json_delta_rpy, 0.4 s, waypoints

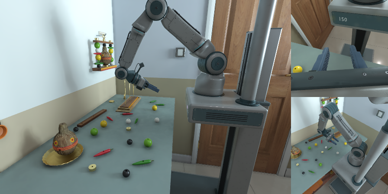R 350 -15 223, -82 -33 -47, -37 93 -1, 44. Base. Camera 229 862 434, 20 -94 -28, -98 -21 1

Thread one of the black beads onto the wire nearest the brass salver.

{"arm": {"position": {"x": 43.6, "y": 132.7, "z": -70.4}, "rotation": {"roll": 2.2, "pitch": -4.5, "yaw": 7.9}}, "base": {"forward": 0.1, "left": 0.0, "turn_left": 0.0}}
